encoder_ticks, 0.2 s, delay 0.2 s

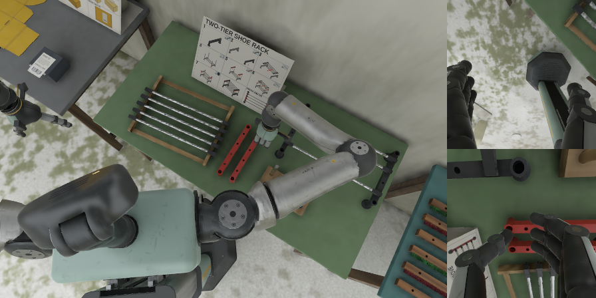R joints 92 75 -114 115 -70 -11 -18, 405 -412 121, 2 -3 -100, -83 56 -3, 24, tips 0 -22 145, 23 20 147, 0 20 146, -23 20 146. L joints -22 129 23 122 -66 28 -126, 429 361 351, -1 1 -100, 0 -100 -1, 126, tips 0 76 145, 23 -74 147, 0 -74 147, -23 -74 147. Torso joints 804. Base. Camera 25 -219 1260, 29 -1 -96, -8 -100 -1
3097,2906,756,3360,1250,1927,1845,24,0,-22,145,23,20,147,0,20,146,-23,20,146,1800,3517,2313,3439,1292,2363,610,126,0,76,145,23,-74,147,0,-74,147,-23,-74,147,804,0,0,2048

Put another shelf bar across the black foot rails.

3069,2740,760,3386,1261,1908,2021,24,0,-22,145,23,19,147,0,20,146,-23,20,146,1802,3516,2313,3440,1291,2365,610,126,0,76,145,23,-74,147,0,-74,147,-23,-74,147,803,0,0,2048
